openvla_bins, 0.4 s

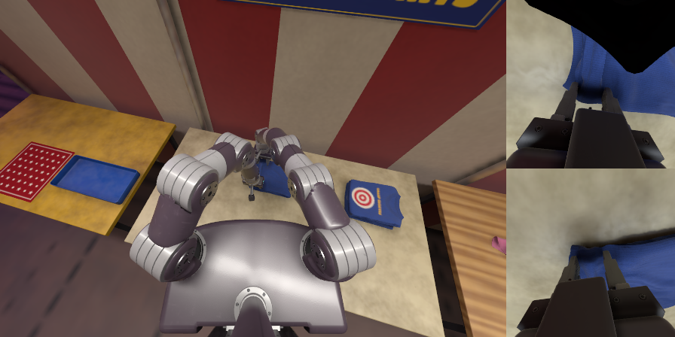R 56 -38 1047, 4 51 86, 96 21 -17, 44. L 12 85 975, 11 30 95, 97 20 -17, 45. Base. Head 0 60. Camera 912, 0 -50 -87

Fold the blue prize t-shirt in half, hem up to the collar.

129 128 127 128 128 128 137 128 128 128 128 128 128 137 128 128 128 128 128
